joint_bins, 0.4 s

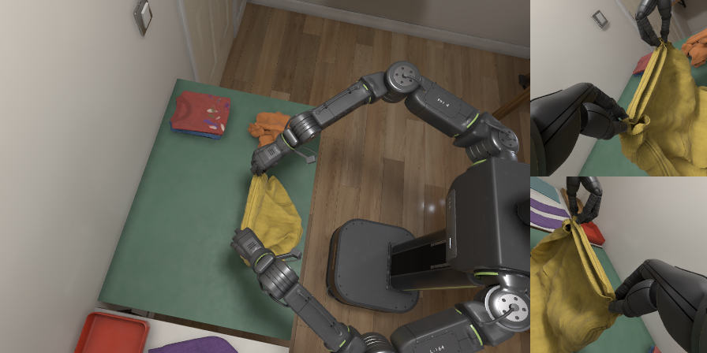R joints 98 29 -105 74 94 -30 7, 681 -57 243, 19 16 -97, 74 62 24, 1, tips 10 32 105, 14 45 106, 4 45 107, -11 39 103, -23 40 92. L joints 73 37 -62 74 80 -52 -10, 682 147 243, 19 -16 -97, -74 63 -24, 0, tips 11 -37 104, 20 -47 106, 3 -49 105, -10 -39 101, -24 -42 91. Torso joints 722. Base. Camera 660 304 1155, 1 -36 -93, -98 -19 7

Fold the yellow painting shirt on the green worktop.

126 128 131 128 126 126 128 0 128 128 128 128 128 128 128 128 128 128 128 128 128 128 128 127 128 130 128 127 127 128 0 128 128 128 128 128 128 128 128 128 128 128 128 128 128 128 128 128 128 128
